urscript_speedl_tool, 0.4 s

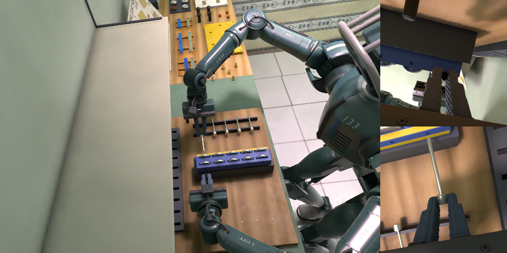R -55 875 692, 2 94 -34, -100 0 -7, 13. L -42 879 501, -5 34 94, -100 1 -6, 8. Base. Camera 969, -8 77 63, 99 11 0

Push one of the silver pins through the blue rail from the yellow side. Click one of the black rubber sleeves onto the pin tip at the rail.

speedl(in_tool([0.006, -0.001, 0.014, 0.00, 0.00, 0.00]), a=5) # right
rq_move(254) # right
speedl(in_tool([0.006, -0.001, 0.003, 0.00, 0.00, 0.00]), a=5) # left
rq_move(241) # left
set_base([0.000, 0.000, 0.000])
